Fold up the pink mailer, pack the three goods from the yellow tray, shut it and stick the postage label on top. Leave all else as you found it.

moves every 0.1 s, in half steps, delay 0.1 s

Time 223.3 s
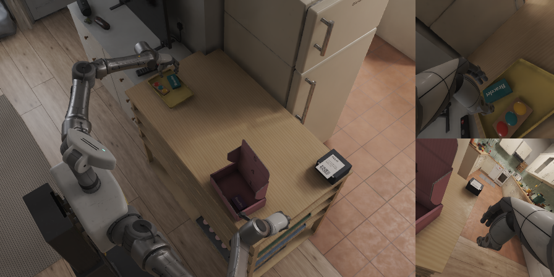C557 R562885400512599508584486553036t514525634i525577636m506577635r489543571e504809304 L441909628499600500411499455062t512488634i526411636m507411636r489457571e356835559

L509538503498506506500
L502534501
L497526497
L497518497500500500500
L497510497
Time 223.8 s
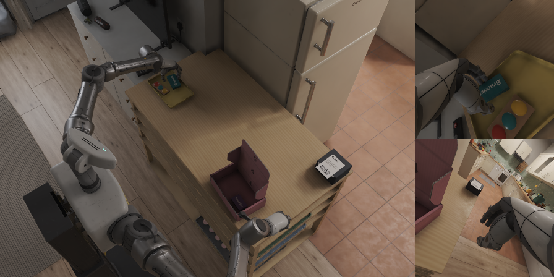C557 R562885400512599508584486553036t514525634i525577636m506577635r489543571e504809304 L443919628495600498409495459062t512488634i526411636m507411636r489457571e365841559

L491504495
L484504492
L480504489
L480504489
L493504496501500498500i499501499m499501500
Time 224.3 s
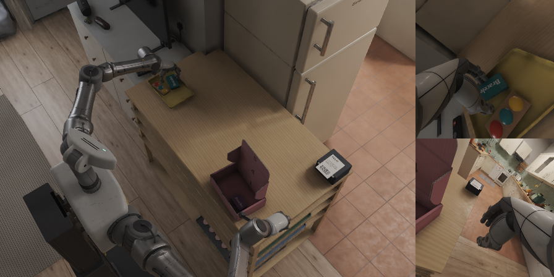C557 R562885400512599508584486553036t514525634i525577636m506577635r489543571e504809304 L441919627496600498409496459063t512488634i526410636m507409635r489457571e362840559

L507506504502500494500
L507512504502500494500
L502516501503500492500
L497510497
L497504497m501500500
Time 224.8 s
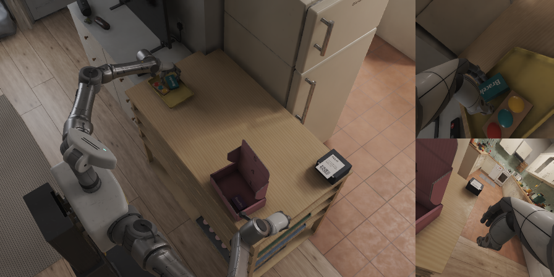C557 R563885400512599508584486553036t514525634i525577636m506577635r489543571e504809304 L442923628501600500409501459062t512488634i525411635m506410635r489457571e361843559

hold
hold
hold
hold
Li500502500m500502500
Lt501496499i500506500m500505500
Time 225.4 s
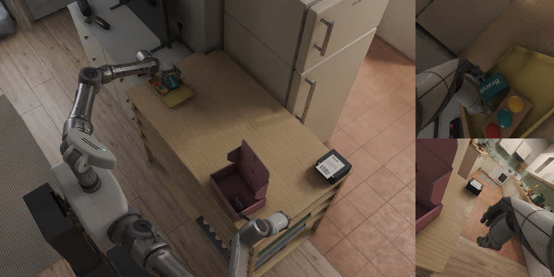C557 R562885400512599508584486553036t514525634i525577636m506577635r489543571e504809304 L442923628501600500409501459062t512488634i525411635m507410635r489457571e360843559

Lt501493500i500509501m500508501
Lt502490500i500511501m500510500
Lt502489500i500511500m500511500
Lt500501500i501500500m500506500
Lt500496499i500501499m500501499
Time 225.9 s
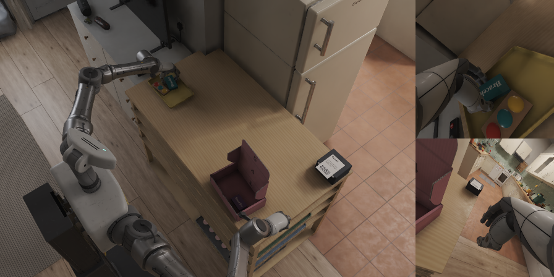C557 R562885400512599508584486553036t514525634i525577636m506577635r489543571e504809304 L442923628501600500409501459046t513482635i525420636m507420636r489457571e360843559

Lt501492498i500502499m499502498r500500497
Lt501490499m499501499
Lt501491499i500505499m500504499r500500497
Lt500492499r500500497
Lt500493499r500500497
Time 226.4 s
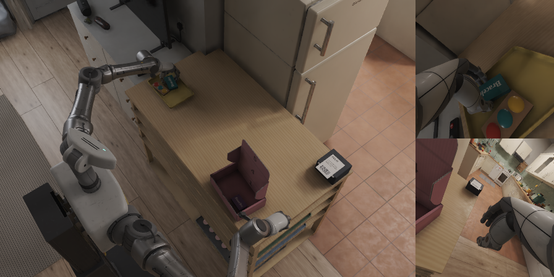C557 R562885400512599508584486553036t514525634i525577636m506577635r489543571e504809304 L442923628501600500409501459046t513482634i526420635m507419635r489457568e360843559

Lt500493499i499505500r500500497
L499494497t500492499r500499497
L500480494
L503464486
L510448465t501492499r500499498
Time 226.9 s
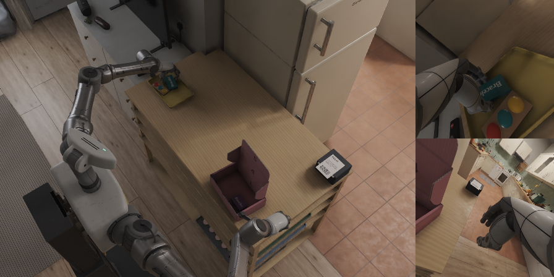C557 R562885400512599508584486553036t514525634i525577636m506577635r489543571e504809304 L442922628501600500409501459046t513482634i526421636m507420635r489456564e360842559

L520440441500498500500
L531446415
L538456395500498500500
L544470382500498500500e484480499
L546482376498496499500
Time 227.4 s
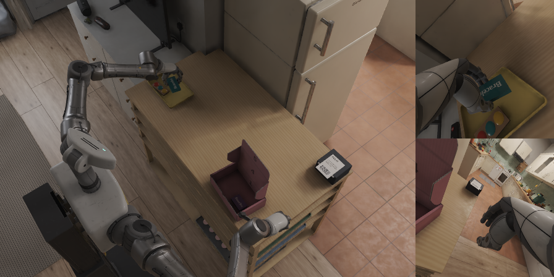C557 R562885400512599508584486553036t514525634i525577636m506577635r489543571e504809304 L448908610501600501410501457046t513482634i526421636m507420635r489455562e351832558

L547488374
L545490374498498499500
L548488373498498499500
L548488373498498499500
L547488374498498499500e545526505
